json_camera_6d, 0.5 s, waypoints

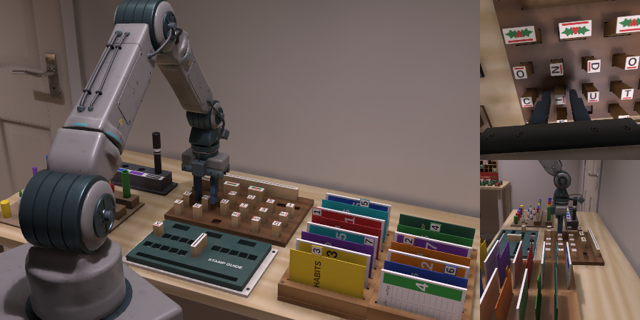R -85 94 1457, -1 91 41, 92 17 -36, 31. Base. Camera 1532, 1 -91 -41
{"arm": {"position": [-0.085, 0.094, 1.457], "rotation": [0.399, -0.373, 0.837, 0.917, 0.170, -0.362], "gripper": 0.031}, "base": [0.000, 0.000, 0.000]}

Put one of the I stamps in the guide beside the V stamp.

{"arm": {"position": [-0.086, 0.103, 1.461], "rotation": [0.399, -0.374, 0.837, 0.917, 0.170, -0.361], "gripper": 0.010}, "base": [0.000, 0.000, 0.000]}
